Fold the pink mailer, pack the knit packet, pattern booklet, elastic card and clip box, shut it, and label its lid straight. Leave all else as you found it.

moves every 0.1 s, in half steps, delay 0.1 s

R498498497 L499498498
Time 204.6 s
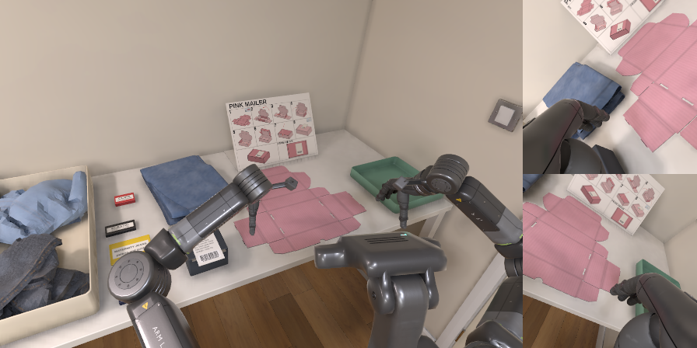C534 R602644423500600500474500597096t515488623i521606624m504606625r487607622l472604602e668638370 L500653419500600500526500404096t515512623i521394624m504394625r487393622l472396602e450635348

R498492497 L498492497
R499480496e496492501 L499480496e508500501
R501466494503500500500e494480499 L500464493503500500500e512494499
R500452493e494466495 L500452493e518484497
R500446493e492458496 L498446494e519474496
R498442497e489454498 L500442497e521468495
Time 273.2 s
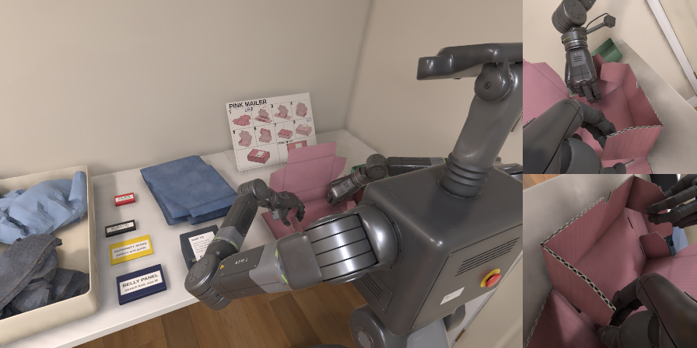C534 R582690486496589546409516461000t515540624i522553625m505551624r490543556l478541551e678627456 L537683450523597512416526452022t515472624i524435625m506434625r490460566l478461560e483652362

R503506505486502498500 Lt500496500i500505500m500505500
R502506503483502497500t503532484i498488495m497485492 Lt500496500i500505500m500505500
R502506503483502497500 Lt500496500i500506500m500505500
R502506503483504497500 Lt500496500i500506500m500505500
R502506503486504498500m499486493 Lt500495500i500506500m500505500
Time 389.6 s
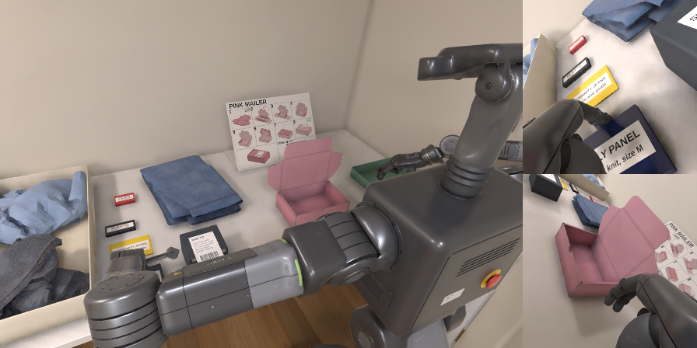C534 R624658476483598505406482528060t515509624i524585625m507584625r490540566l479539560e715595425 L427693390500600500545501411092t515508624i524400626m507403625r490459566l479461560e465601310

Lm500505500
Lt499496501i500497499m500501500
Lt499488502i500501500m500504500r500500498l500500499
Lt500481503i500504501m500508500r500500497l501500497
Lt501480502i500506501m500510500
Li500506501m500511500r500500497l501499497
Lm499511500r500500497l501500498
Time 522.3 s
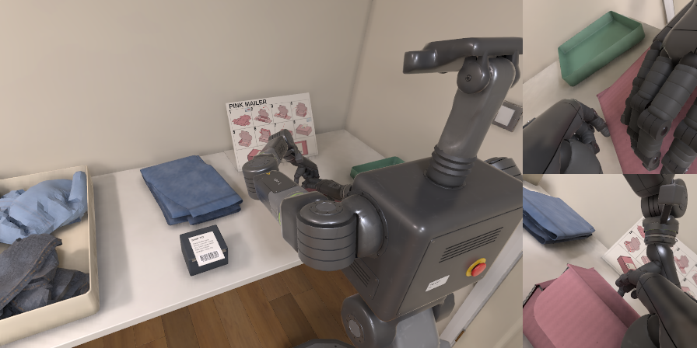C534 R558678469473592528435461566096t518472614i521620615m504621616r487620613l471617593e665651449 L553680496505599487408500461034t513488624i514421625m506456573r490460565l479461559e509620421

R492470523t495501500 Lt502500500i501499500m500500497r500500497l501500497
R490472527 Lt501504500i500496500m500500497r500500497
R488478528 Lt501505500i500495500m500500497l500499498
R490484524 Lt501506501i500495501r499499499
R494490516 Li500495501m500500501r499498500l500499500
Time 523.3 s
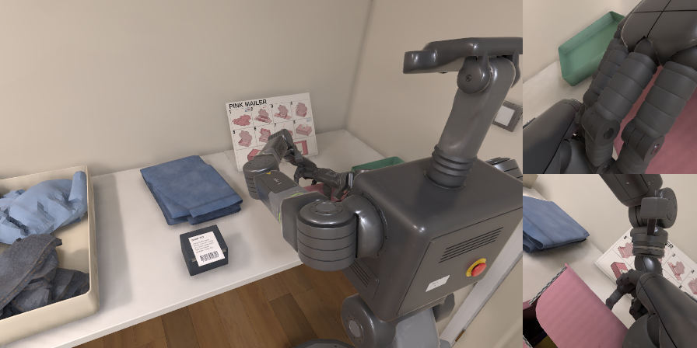C534 R555671475472592528435461565096t514472613i521621615m505621616r489619613l471618591e662647454 L552679496506599487408500461033t513487624i514420625m506456570r490460562l479460556e509620422

R510480476m499501500r498507497 Li501497500
R513472464t499499499r498506497
R514468461r500503498 Lm500500501r500500501
R513466464t501499500r501498501
R512464469t502499500r501497501e501490509
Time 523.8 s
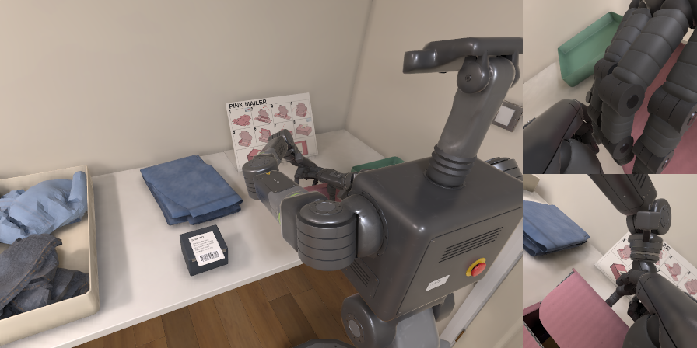C534 R557667469472592528435461565096t512473614i521621615m504622615r486626610l471618591e663647453 L553680496505599487408500461036t513489624i515418625m506456572r490460564l478460558e509620421

R508474480t503499500
R503488490r500498501 Lt501501500i500499500
Rt501500500
hold
hold
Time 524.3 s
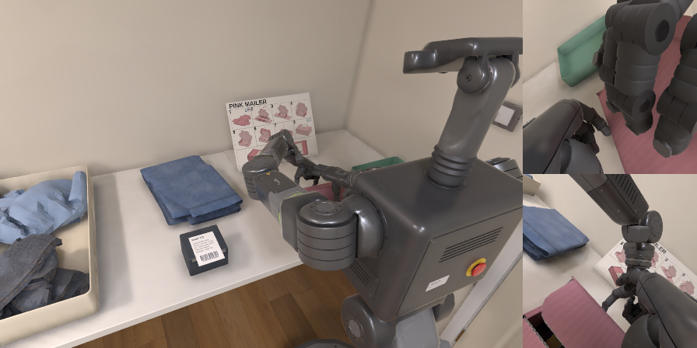C534 R559663465472592528435461565096t515471614i521621615m504622616r487622612l471618591e664646454 L553680495505599487408500461037t514489624i515417625m506456572r490460565l478460558e509620421

hold
hold
R497496495
R495496493
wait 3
R499492496495502496500t500503501i500496502m500496502r500497502l500497503
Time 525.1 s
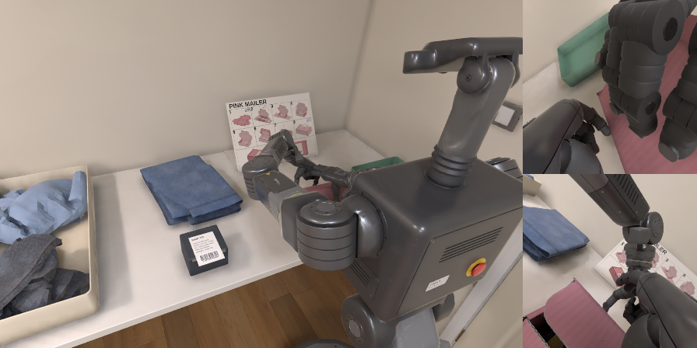C534 R559662464472592528435461565096t515471614i521621615m504622616r487622612l471618591e663647454 L553680495505599487408500461037t514489624i515417625m506456572r490460565l478460558e509620421

R501486492491502491500t500507505i500491506m500491506r500492506l500492507
R502480489490504490500t500512507i500488508m500487508r500488508l501489509
R502480489489504488500t500511507i500489507m500488507r500488507l501489508
R502482489487504489500i500488505m500488504r500487504l501491506
R502482489487502489500t500505502i500487503m500488502r500488502l500490506
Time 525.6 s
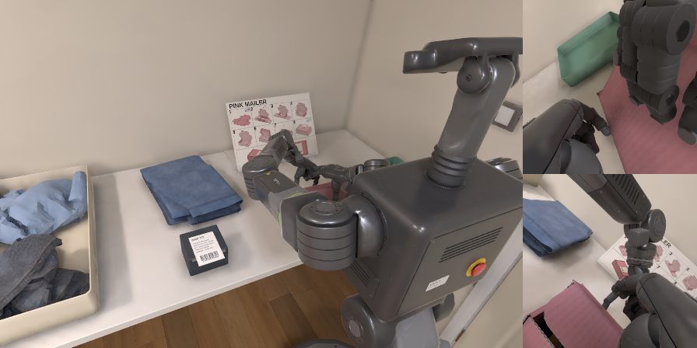C534 R560660463480596522435470570096t515483621i521609623m504609624r487609620l472606601e659645457 L553680495505599487408500461037t514489624i515417625m506456572r490460565l478460558e509620421

R503488490489502488500t500508503i500490502m500490501r500490501l500492504
R504490495489502488500t500512502i500491500m500488500r500489500l500494503
R504496495487502489500i500494500m500495500r500495500l500493503
R504496495489502491500t500508500i500495500m500495500r500495500l500499501
R502496496489502491500t500505500i500496500m500496500r500496500l500496502
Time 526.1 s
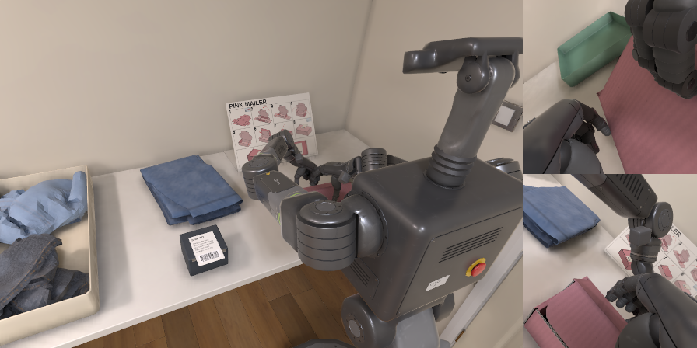C534 R561658461489599512434484573081t515497624i521593625m504593625r487594621l472595607e653643460 L553680495505599487408500461037t514489624i515417625m506456572r490460565l478460558e509620421

R503496498487502489500t500506500 L498498497
R505496497487502489500i500497500m500499500
R505496497487502489500t500514500i500493500m500497500 L499498498500502500500
R505496497489502488500t500503500i500499500m500499500
R505496497489500488500t500499500i500502500
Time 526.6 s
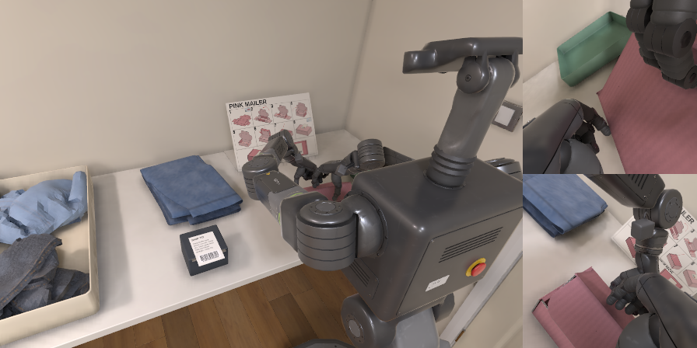C534 R563657460498600502434497575064t515508624i521586625m504589625r487590621l472592608e650642461 L553680495505599487408500461038t514489624i515417625m506456572r490460565l478460558e509620421

R503496498487500489500m500501500
R501498502489502491500
R499500506491502491500
R496500512494502495500
R492502523496502498500
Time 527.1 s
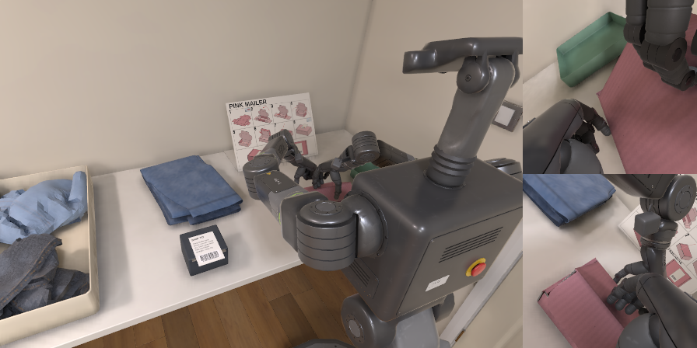C534 R564658461506600493435509576070t515504624i521590625m504589625r487590621l472592608e646640463 L553680496505599487408500462038t514490624i515417625m506456572r490460565l478460558e509620422

R488506531500504500500
R490514524508502504500e510498500
R495520511514502510500
R500524503518500514500 Lt500501500i500499500m500500502r500500502l500500501
R500524503518500514500
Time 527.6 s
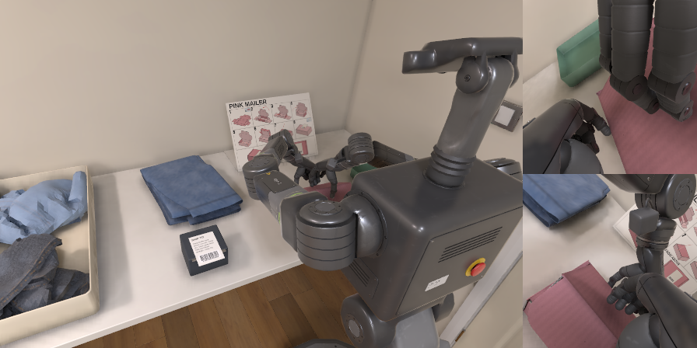C534 R562661466503600497436504577071t515504624i521590625m504589625r487590621l472592608e648640463 L553680496505599487408500462038t515490624i515417625m506456572r490460565l478460558e509620421

R497526510515500511500 Lr500500501
R493526517510500507500t499502500 Ll501501501
R489524525500500500500t499503500 Lt501501500
R487522526494500495500t498505500 Li500499500
R489514520t498507500
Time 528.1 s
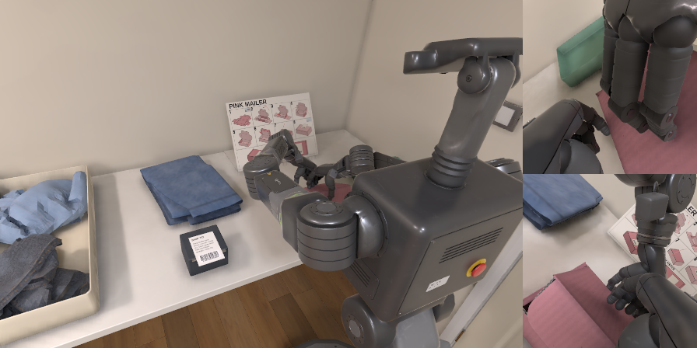C534 R560667470497600504436495577074t516500624i521590625m504589625r487590621l472592608e653643460 L553680496505599487408500462039t514490624i515416625m506456574r490460566l479461560e509620422

Rt498507501
Rt498508501 Lt502501500
Rt498509501 Li501499501
L499498496t503501500
R498502501502500503500t498510500
R500510503506500505500t498511500 Li502499500
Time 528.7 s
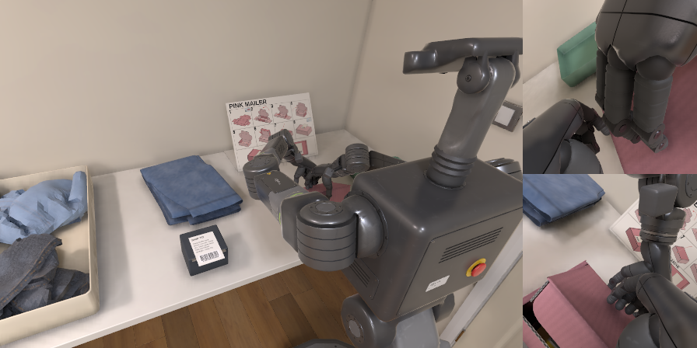C534 R559668472498600502436497577074t516501624i521590625m504589625r487590621l472592608e651643460 L552680496505599487408500462039t514490624i514416626m506456574r490460566l479461560e509620422

R501518502510500507500t498511500
R504520495513498508500t498511500
R503520490514500510500
R505520489515500511500t498510501 Lt503502500
R505516489511500509500
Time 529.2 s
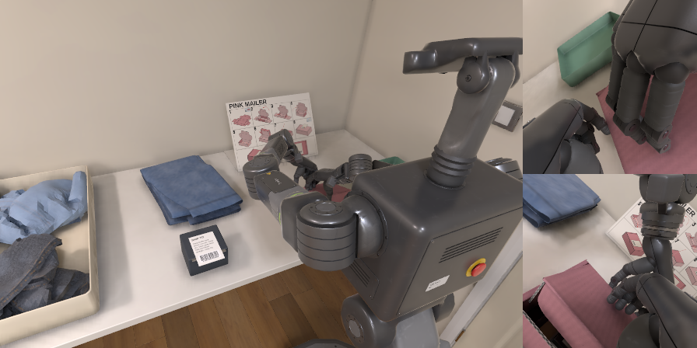C534 R560673472492599510437487576071t515504624i521590625m504589625r487590621l472592608e655646457 L552680496505599487408500461039t514490624i515415626m506456574r490460566l479461560e509620422

Rt498510501 Li501500499
Ri500498500
Rt498508500i500497501 Lt504501500
Rm501497501
R500500497t500504500i500496501m500498501r500495500l500496501
R506498491496504498500t500507500i500494500m500497500l500495501
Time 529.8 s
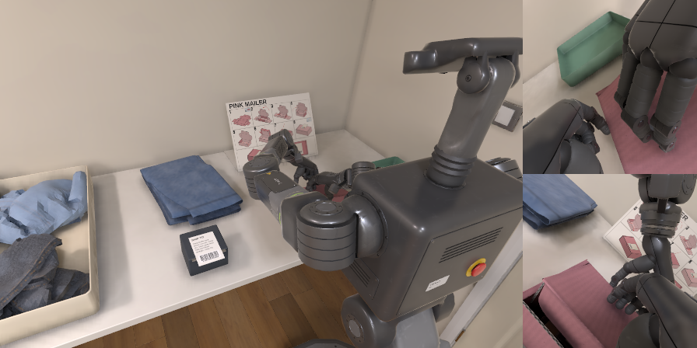C534 R560674471488598514437481576070t515505625i521591626m504591625r487590621l472592608e658648455 L552680496505599487408500462039t515491624i515416625m506456574r490460566l479461560e509620422

R513498484490506493500t501513500i500491500m500496500 Li500500501
R511498485482506486500t501518499i500489500m500494499
R506502488477504482500 Lt500501500
R501508492472502478500t500513499i500490500r500499500l500499500 Lt498500500
R501514492471500476500t499507499i500491500m500494500
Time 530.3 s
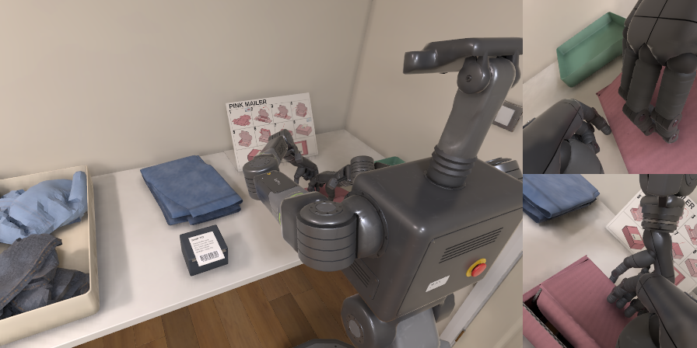C534 R562673469495600505439493579068t516509625i521591625m504593625r488585621l472587609e656647456 L552680495505599487408500462040t518491624i515415626m506456574r490460566l479461560e509620421

R501520494468498476500t499504500i500492501m501494501e467486519 Lt498499500
R503526493471498476500t498504500i500493501m501494501
R501520494478498483500t498504500r500499500
Rt499493500i500504500m500499501r500505500l501503500
Ri500505500m500499501
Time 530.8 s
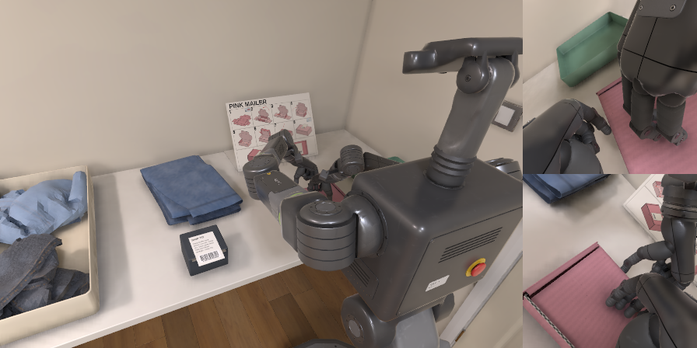C534 R562675468509599488440514578061t515511625i521585626m504590625r488584621l472586609e649645459 L553680496505599487408500462040t515491624i515416626m506456574r490460566l479461560e509620422

Ri501506500r500505500
Ri501506499l500503499
Ri501506499
Rm501497501
R509494481503500500500i500504499 L492478503
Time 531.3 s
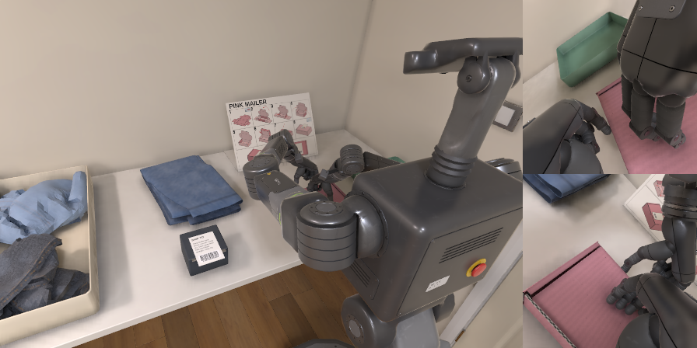C534 R562675468509599488440515578071t515504625i521589625m504591625r487590621l473591609e649645459 L553680495505599487408500462040t515491624i515416626m506456574r490460566l479461560e509620422

R524464461514500510500m501497501 L479442512
R540442467522494517500i500499500 L464414508502496499500
R556440500520482518500i500497501m500501500 L454412486506490498500e422464477
R569458532512472514500 L447434459509484496500e384480447
R578472548507466510500 L444458439513476494500
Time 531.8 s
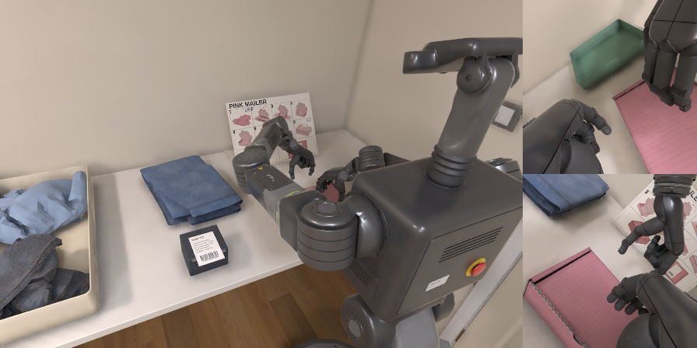C534 R570666466499600501433499575070t515504625i521591625m505588626r488590621l473592608e659643458 L546665496506599490409501458040t515491624i515416626m506456574r490460566l479461560e502615420

R584478549506464508500 L445476426514472492500
R594480549506462508500 L443480416516468491500
R598480548506462508500 L442478411516466491500
R598478555507460510500 L440476408517464490500e403492373
R587478556507464510500 L440478408517464490500e417488370
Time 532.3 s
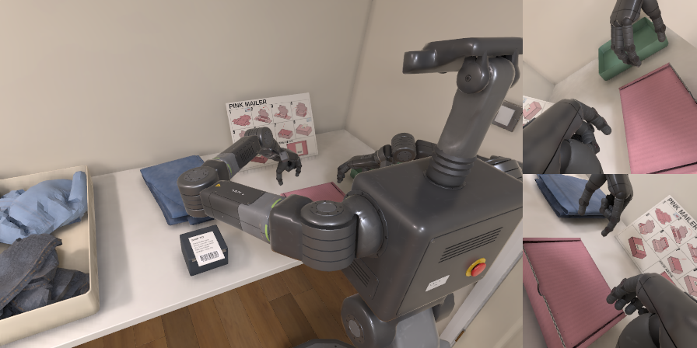C534 R592661478492600504414491550070t515504625i521590626m505589626r488590621l473592608e691625450 L532659478512599505423513437040t515491624i515416626m506456574r490460566l479461560e473615396

R553484541505476507500 L440480408517466490500e431486365
R520492515 L445482416516470491500
R501498502 L465486447510480493500
L485494476
hold
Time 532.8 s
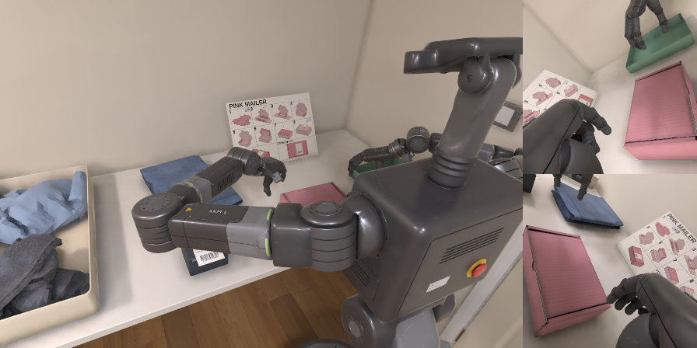C534 R601659485487599505408486537070t515504625i521590626m505589626r488590621l473592608e701614444 L521655460516596521442527423040t515491624i515416626m506456574r490460566l479461560e458612367

R500500500 L501500502
hold
hold
hold
Rt500498500i500503500m500501500r500498500
Rt500493500i501508500m500506500r500480496l501491502
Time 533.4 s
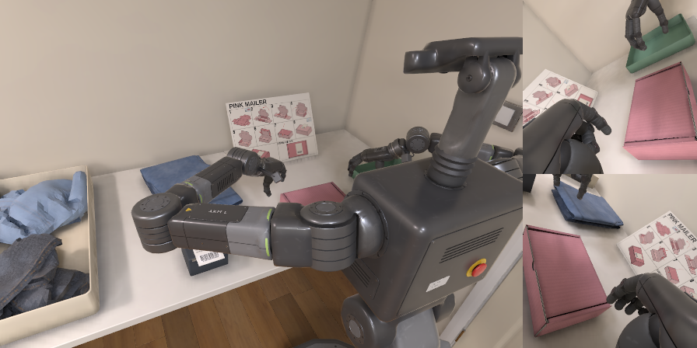C534 R601659485487599505408486538070t515504625i521590626m505589626r488590621l473592608e701614444 L521655461516597521442526423040t515491624i515416626m506456574r490460566l479461560e458612366

Rt500487499i502510500m501512500r501461479l504466498
Rt500486499i502510500m502515500r502455456l507448475
Ri501507499r502471452l504459454
Ri501505499m501506499r501490467l502483455
Rl499501476
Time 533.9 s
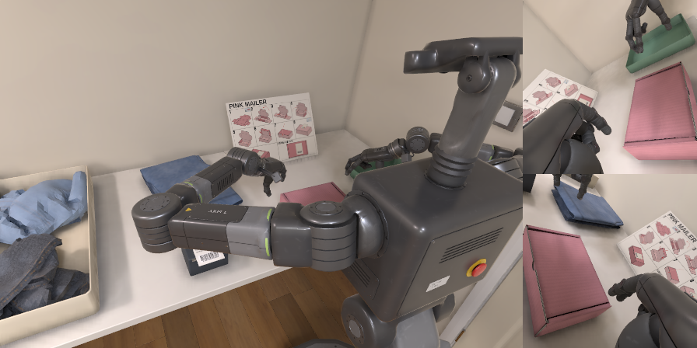C534 R601659485487599505408486538096t515489623i523603625m506605626r489540574l479537576e701614444 L521655461516597521442526423040t515491624i515416626m506456574r490460566l479461560e458612366

Rl501501494
Rr500500498l501500498
Rl501500498
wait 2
R474500494508514504500t500506501i500498500m500498500l500500499 L464474481504488499500
R446502489516526508500t500513502i500493501m500492500 L426448462508476497500
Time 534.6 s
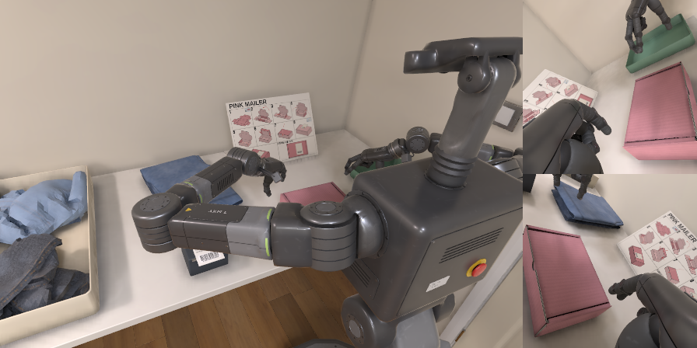C534 R601659486487599505409486538096t515488623i524605624m506606625r490540566l479539560e701615444 L521655460516597521442526423040t515491624i515416626m506456574r490460566l479461560e458612366

R425502484521534512500t500517502i500488501m500487501 L400432448509468496500
R424500486524536513500t500515500i500486500m500487500 L400430446509466496500
R425500487524536513500t500511500i500488500m500488500 L403432449509466496500
R427500490522536514500t500511500i500489500m500488500 L404432451509466496500
R427502493522536514500t500513500i500487500m500488500e404602509 L405434452509468496500
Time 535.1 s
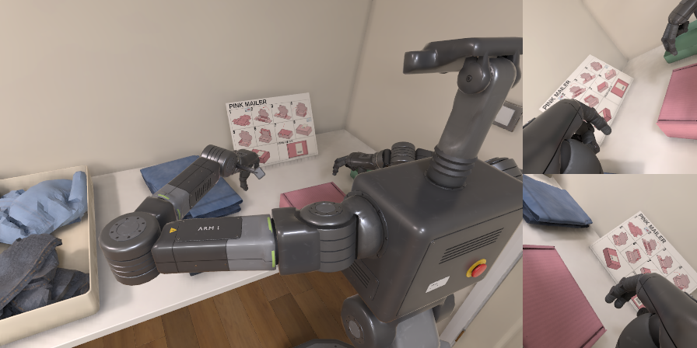C534 R583660483482595526424470558064t515509624i524588625m506589625r490540566l478539560e691630447 L498639449512594532465534413040t515491624i515416626m506456574r490460566l479461560e455604343

R427502493522538514500t500514500i500488500m500488500e394600502 L405432452509468496500
R426502489524536513500i500488500m500488500 L405432452509468496500
R427502490523536511500t500502500i500495500m500490500 L412436455509470496500
R427504490523536511500t500502500i500495500m500495500 L442458470506480498500
R425504492523536511500
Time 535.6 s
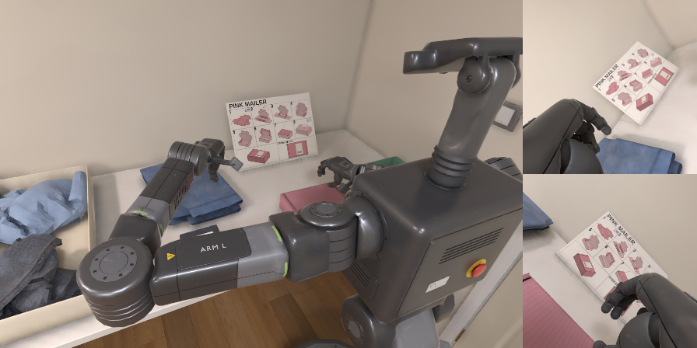C534 R565660481483586547448451570034t515523624i524572625m506571625r490540566l478539560e665653447 L475624437505591542490542410040t515491624i515416626m506456574r490460566l479461560e459597320

R425504492521536512500t501513497i499493499m500495498r500500498l500501498e378550474
R427504493521536512500t500502500i500498500m500498500r501500500l501500500e380536472
R427504493524536513500t500498500i500501500r500500501e380526470
R425504492524536513500i500502500e381516467
R424504490521536512500m500501500e381506467
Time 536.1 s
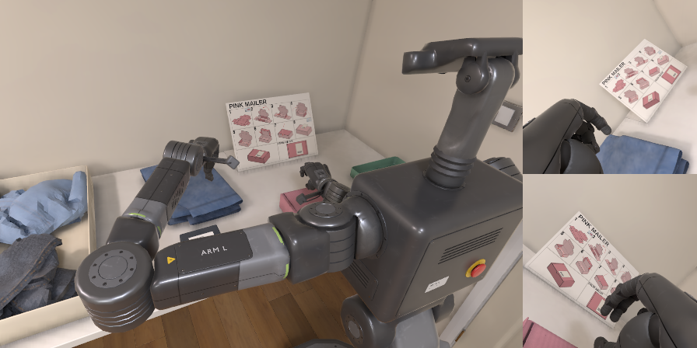C534 R547662479492575566476435572027t515526624i524569625m506569625r490540566l479539560e636665439 L474623437504590542491543410040t515491624i515416626m506456574r490460566l479461560e460596318

R425502492521536512500e380494470
R424504493521534512500e380476480
R429504494521532512500e385460491
R453500496513522508500e423466498
Re464482498
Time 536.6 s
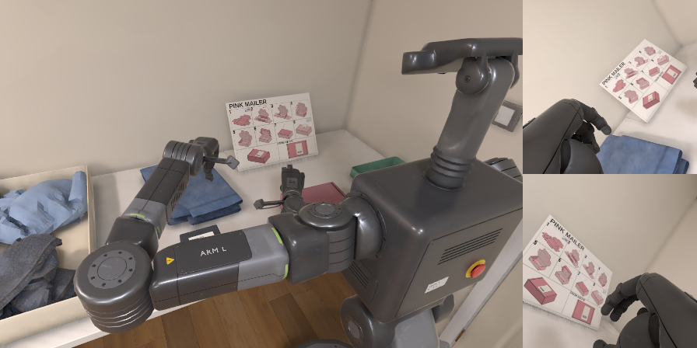C534 R530662477505562578503422562030t515524624i523569625m506569625r490540566l479539560e607662433 L474623437504590542491543410040t515491624i515416626m506456574r490460566l479461560e460596318

R501500502500502500500
hold
hold
hold
hold
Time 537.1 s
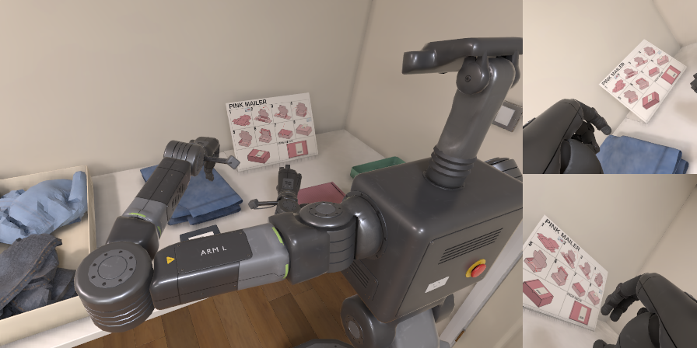C534 R529662477507561579505421561030t515524624i523569625m506569625r490540566l479539560e603660433 L474623437504590542491543410040t515491624i515416626m506456574r490460566l479461560e460596318

R504500502 L502500503
hold
hold
hold
hold
B498501503
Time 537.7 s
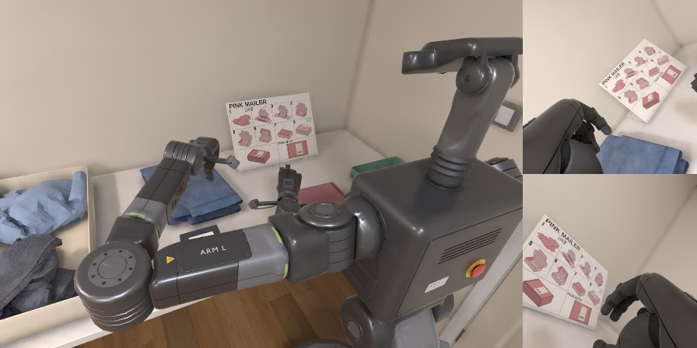C534 R529662478507561579505421561030t515524624i523569625m506569625r490540566l479539560e604660433 L474623437504590542491543410040t515491624i515416626m506456574r490460566l479461560e460596318

B493505513
R502498499 B486509528
B478514542
B471518554
B465521564
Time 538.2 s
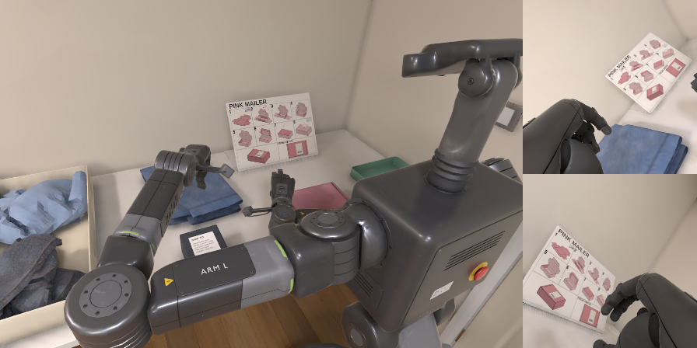C534 R520663468501562579500421562030t515524624i523569625m506569625r490540566l479539560e598660427 L468623423501591542498542409040t515491624i515416626m506456574r490460566l479461560e463596303

B462522570
B459524575
B459524575
B461523573
B464521567
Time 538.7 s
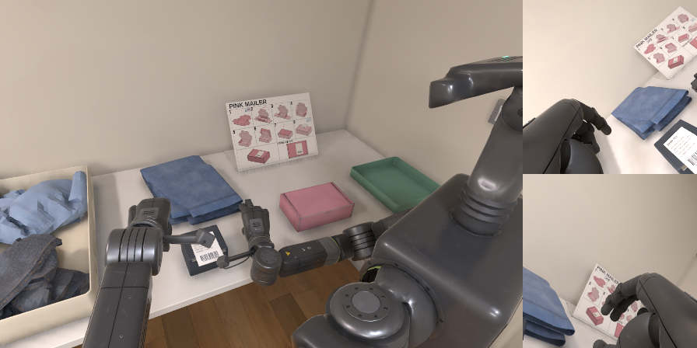C534 R496662423481561577485421559030t515524624i523569625m506569625r490540566l479539560e581660404 L457623366491590542521543412040t515491624i515416626m506456574r490460566l479461560e482596250

B469518558
B474515548
B482511535
B490507520
hold
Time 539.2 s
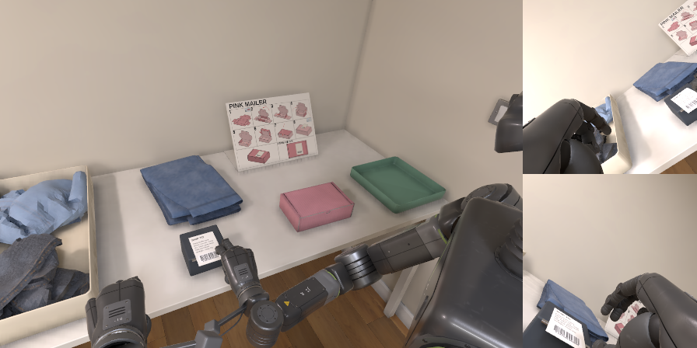C534 R486662384466561571473421555030t515524624i523569625m506569625r490540566l479539560e573660384 L459623321482590539538543418040t515491624i515416626m506456574r490460566l479461560e507596213

hold
hold
hold
hold
hold
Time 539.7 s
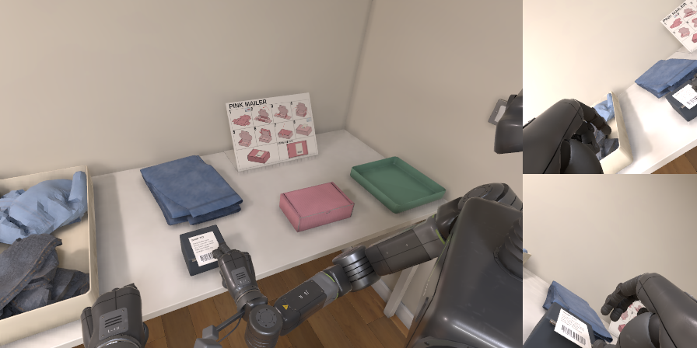C534 R485662384465562571473421555030t515524624i523569625m506569625r490540566l479539560e572660383 L459623320482591538539542418040t515491624i515416626m506456574r490460566l479461560e508596211

hold
hold
hold
R496532508508500504500e495494506
R489564515516498508500e488486514
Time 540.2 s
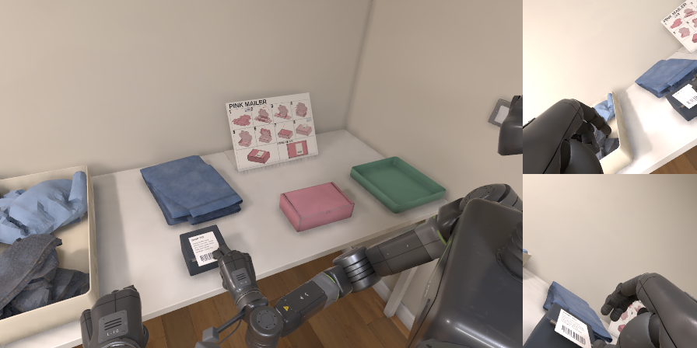C534 R485662383465561571473421555030t515524624i523569625m506569625r490540566l479539560e572660383 L459623320482590539539543418040t515491624i515416626m506456574r490460566l479461560e508596211

R483578534519500509500e485484513
R480566544516500508500e490490503
R485542535
hold
hold
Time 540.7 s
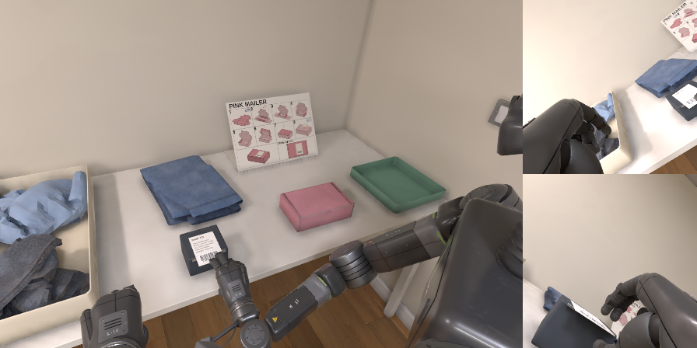C534 R481677390462550578478413545030t515524624i523569625m506569625r490540566l479539560e570658385 L459623320482591538539543418040t515491624i515416626m506456574r490460566l479461560e508596211

hold
hold
R492500520t500502500i500499500m500498500
R483500539t500505500i500496500m500495500 L501498502
R478498552e485480520
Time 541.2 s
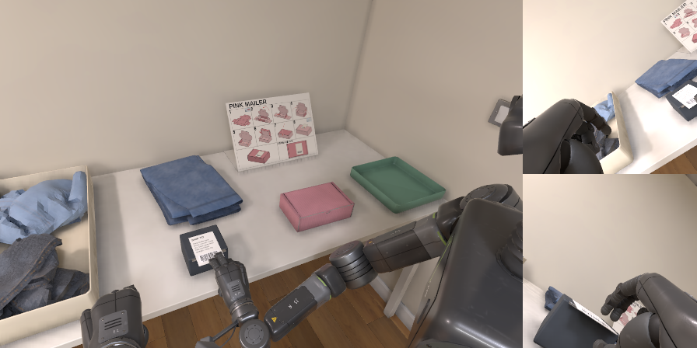C534 R480677391461550577477414545029t515524624i523569625m506569625r490540566l479539560e570658385 L459623320482590539539543418040t515491624i515416626m506456574r490460566l479461560e508596211

R479498549t500504500i500496500m500495500e482474523
R487496534t500503500i500496500m500495500e484480516
R496498515t500503500i500496500m500495500e492492506
Rt500503500i500496500m500495500
Rt500503500i500496500m500495500
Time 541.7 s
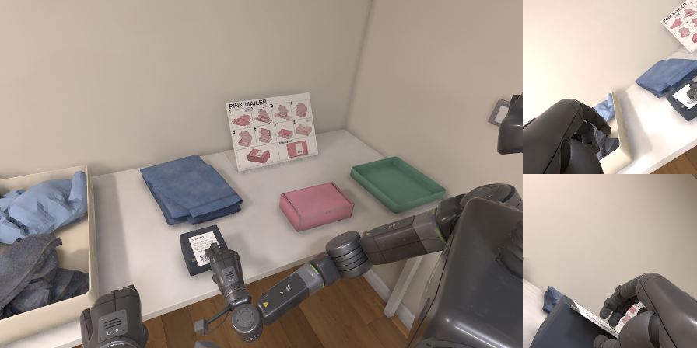C534 R476677400462550577477414545016t515530624i523562625m506561625r490540566l479539560e567654389 L459623320482591538539543418040t515491624i515416626m506456574r490460566l479461560e508596211

Rt500504500i500496500m500495500
Rt500504500i500496500m500495500
Rt500504500i500496500m500495500
Rt500504500i500496500m500497500
Rt500504500i500496500m500500499
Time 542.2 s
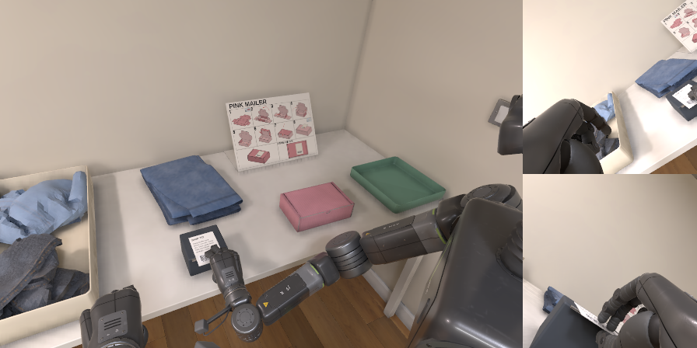C534 R476677400462550577478414545005t515536624i523556625m506555626r490540566l479539560e567654389 L459623320482590538539543418040t515491624i515416626m506456574r490460566l479461560e508596211

Rt500505500i500495500
Rt500501500i500499500m500498499
Rt502516494i498493496m499490496r500500498l500500498
Rt504530485i496485492m498483492r500500497l500500497
R503500500t506540476i495480489m498479487
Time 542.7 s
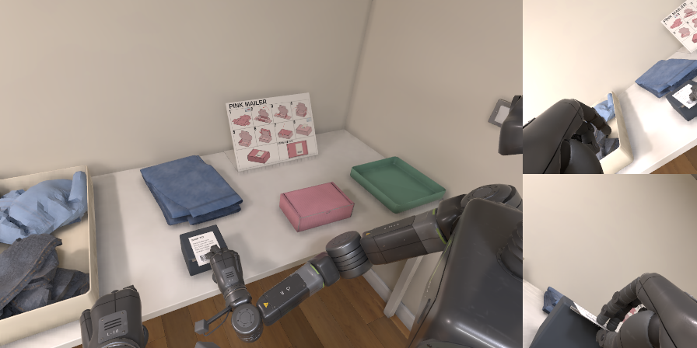C534 R476677399461550577478413545001t515538625i524554626m506554625r490540566l479539560e567654389 L459623320482590539539543418040t515491624i515416626m506456574r490460566l479461560e508596211

R504500495t505536478m497478487r500500497l501500497
R505502489t505534480r500500497
R508500487l501501497
R512494479r500500497
R516484471m497478486l500500498
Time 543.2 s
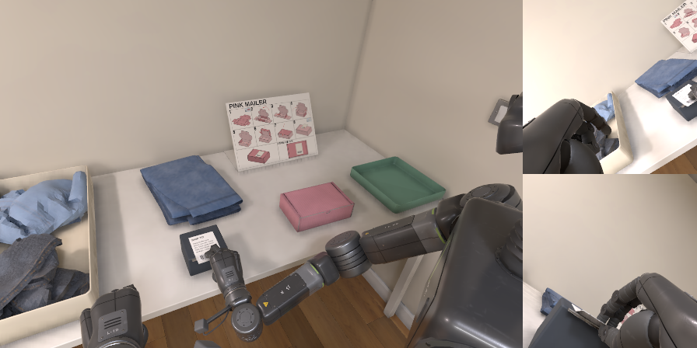C534 R476676400462549578478413544000t516543623i524553625m507554626r490540561l479539555e567653389 L459623320482591538539542418040t515491624i515416626m506456574r490460566l479461560e508596211

R517472468r500501497l500500498
R512464479496500498500
R506468488
Rt505532481i494480490m498480487r500501499l500501499
R502494499
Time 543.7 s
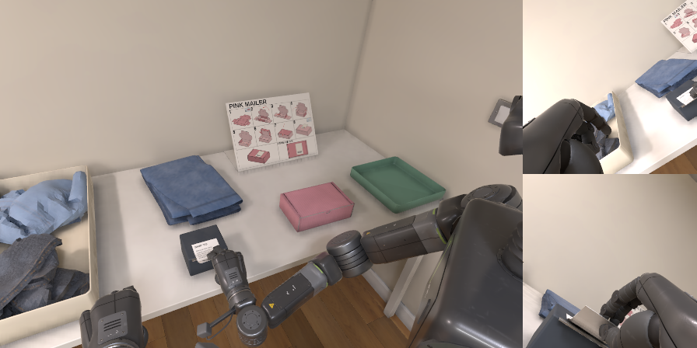C534 R479670394462552577477414546000t516543622i524553624m507552625r490541558l479540552e568654390 L459623319482590539539543418040t515491624i515416626m506456574r490460566l479461560e508596211

hold
Rr500501499l500501499
hold
hold
R503476498497500500500t504526486i496485492m499485490r499501499
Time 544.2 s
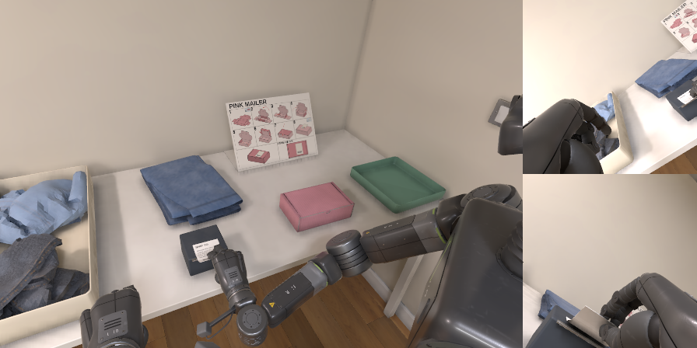C534 R479669394462552577477414546000t515543622i524552625m506552625r490542556l478541551e568654390 L459623320482590539539543418040t515491624i515416626m506456574r490460566l479461560e508596211

R505454494493500497500t503519491i497488494m499488493
R505436494493500497500t502514494i497490496m499490495
R506436498493500497500t501512495i496492496m501491495e488480518
R503436500493500497500t499509497i497493497r500501500e484476519
R501440502t497503499i497493497m502496498e479470519
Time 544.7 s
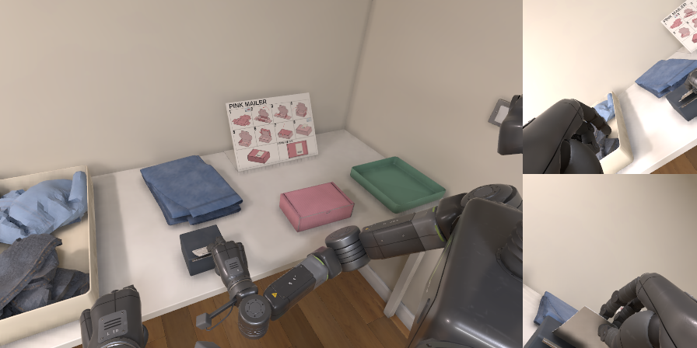C534 R480660392463555575475417549000t517543623i524553625m504551625r490543556l478541551e567651393 L459623320482590539539543418040t515491624i515416626m506456574r490460566l479461560e508596211

R501460502t497503499i498494498m499497499e485478513
Rm499498499
Ri499496499
hold
hold
